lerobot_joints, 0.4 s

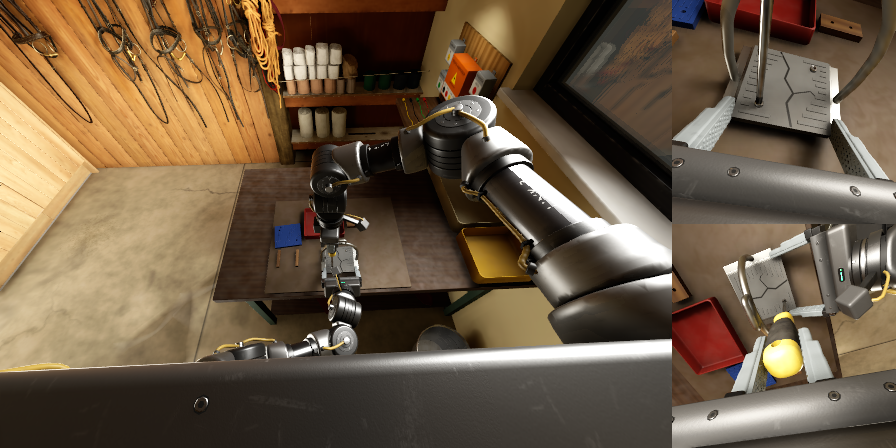R joints 86 -2 -113 85 -66 -2 93, 476 -4 203, 0 0 -100, -100 9 1, 32. L joints 11 -7 -78 62 61 -37 -154, 458 -33 34, 82 1 -57, 1 -100 0, 101. Torso joints 936. Base. Head -2 55. Camera 120 -3 820, 57 -2 -82, -4 -100 0
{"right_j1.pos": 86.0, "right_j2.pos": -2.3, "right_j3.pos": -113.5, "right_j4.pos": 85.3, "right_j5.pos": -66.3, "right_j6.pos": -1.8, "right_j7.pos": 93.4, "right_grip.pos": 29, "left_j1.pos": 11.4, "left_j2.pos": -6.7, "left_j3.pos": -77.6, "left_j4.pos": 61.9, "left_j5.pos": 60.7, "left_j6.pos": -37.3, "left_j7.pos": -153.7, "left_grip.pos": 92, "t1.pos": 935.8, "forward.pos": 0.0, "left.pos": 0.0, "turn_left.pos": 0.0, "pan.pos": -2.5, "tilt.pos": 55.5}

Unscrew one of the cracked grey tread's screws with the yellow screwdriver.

{"right_j1.pos": 90.1, "right_j2.pos": -4.4, "right_j3.pos": -121.2, "right_j4.pos": 87.2, "right_j5.pos": -58.6, "right_j6.pos": 1.3, "right_j7.pos": 42.5, "right_grip.pos": 0, "left_j1.pos": 11.5, "left_j2.pos": -6.6, "left_j3.pos": -77.7, "left_j4.pos": 62.0, "left_j5.pos": 60.7, "left_j6.pos": -37.3, "left_j7.pos": -153.8, "left_grip.pos": 83, "t1.pos": 935.0, "forward.pos": 0.0, "left.pos": 0.0, "turn_left.pos": 0.0, "pan.pos": -2.5, "tilt.pos": 55.4}
